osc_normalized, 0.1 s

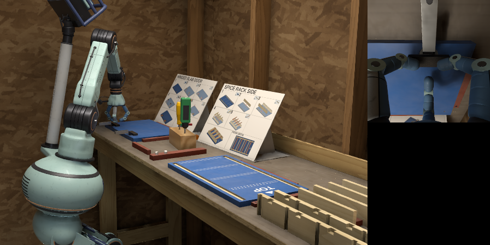R 266 392 36, 0 0 -100, 49 87 0, 32, tips 0 -25 131, 21 12 131, -20 11 131. Base. Camera -642 -2076 548, 46 87 -19, 88 -47 0

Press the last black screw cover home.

[-0.025, 0.000, -0.008, 0.000, 0.000, 0.000, 0.45, 0.000, 0.000, 0.000, 0.000, 0.000, 0.000, 0.000, 0.000, 0.000, 0.000, 0.000, 0.000]
